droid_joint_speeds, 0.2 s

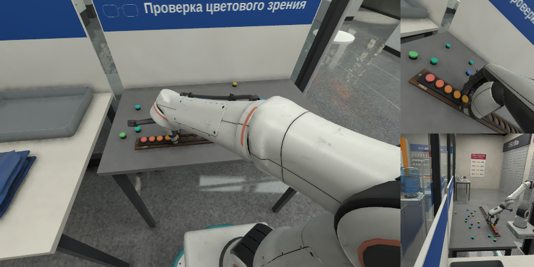R joints -31 -12 129 -48 40 49, 505 195 37, 5 -1 -100, 100 -3 5, 21, tips 21 43 177, 34 85 178, 9 86 178, -14 60 80, -31 60 72. Torso joints 318. Base. Camera 20 148 564, 67 -8 -73, -11 -99 0

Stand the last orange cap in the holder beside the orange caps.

[-0.01, 0.01, -0.03, -0.04, 0.06, 0.04, 0.74, 0.004, -0.023, 0.000, -0.001, 0.043, -0.001, 0.000, 0.038, -0.001, 0.002, -0.008, 0.025, -0.003, -0.010, 0.021, 0.000, 0.000, 0.000, 0.00]
